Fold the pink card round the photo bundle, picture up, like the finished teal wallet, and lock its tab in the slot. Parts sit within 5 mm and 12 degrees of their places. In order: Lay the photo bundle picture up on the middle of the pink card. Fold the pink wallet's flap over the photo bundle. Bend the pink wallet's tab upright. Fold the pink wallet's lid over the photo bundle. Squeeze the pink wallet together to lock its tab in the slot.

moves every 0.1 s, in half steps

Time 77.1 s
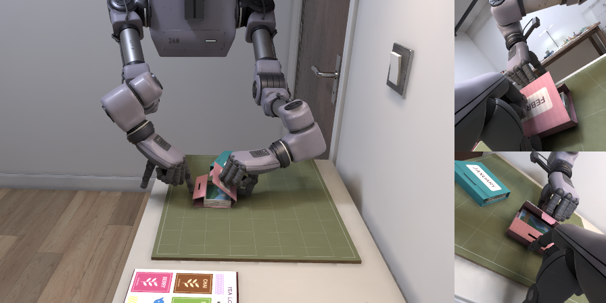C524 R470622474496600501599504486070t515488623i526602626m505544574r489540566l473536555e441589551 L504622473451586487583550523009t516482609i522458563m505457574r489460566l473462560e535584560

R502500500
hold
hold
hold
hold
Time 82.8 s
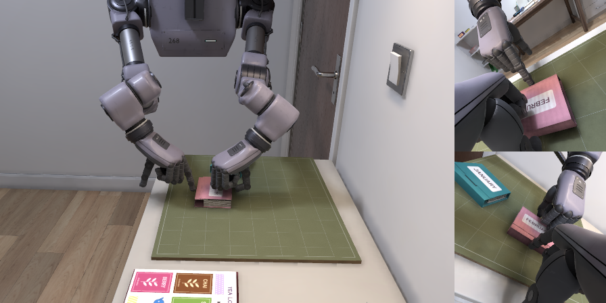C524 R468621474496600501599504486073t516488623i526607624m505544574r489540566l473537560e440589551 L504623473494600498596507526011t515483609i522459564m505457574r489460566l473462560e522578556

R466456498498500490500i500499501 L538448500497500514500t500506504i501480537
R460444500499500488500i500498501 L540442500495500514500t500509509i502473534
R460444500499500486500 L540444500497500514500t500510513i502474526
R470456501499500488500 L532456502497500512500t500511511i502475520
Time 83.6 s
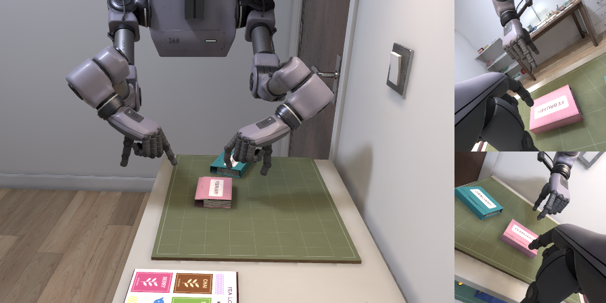C524 R458606474508600499599492486072t516488623i526605625m505544574r489540566l473537560e429590549 L515607473480598494594521525049t515499624i524415622m505457574r489460566l473462560e532578556

Lt500498500
R500500500 Lt500498500
Lt500498499
Lt500498498
hold
Lt500499498
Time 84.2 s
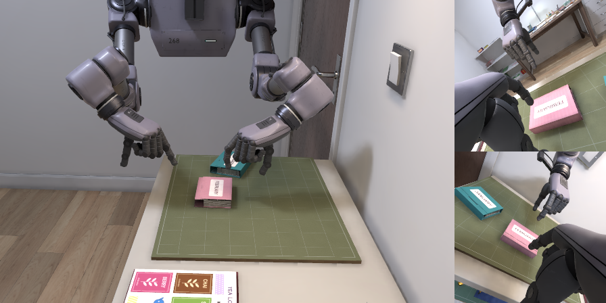C524 R458606474508600499599492486072t516488623i526605625m505544574r489540566l473537560e429589549 L515607473480598494595521525046t515496623i524413623m505457574r489460566l473462560e532578556

Lt500499498
Lt500499499
hold
hold
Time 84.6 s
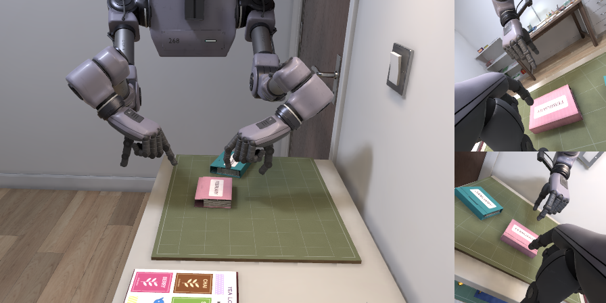C524 R458606474508600499599492486072t516488623i526605625m505544574r489540566l473537560e429589549 L515607473480598494595521525044t515494621i524413623m505457574r489460566l473462560e532578556

hold
hold
hold
hold
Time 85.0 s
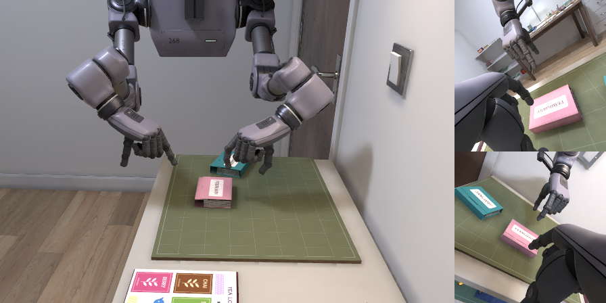C524 R458606474508600499599492486072t516488623i526605625m505544574r489540566l473537560e429589549 L515607473480598494595521525044t516494622i524413623m505457574r489460566l473462560e532578556

done
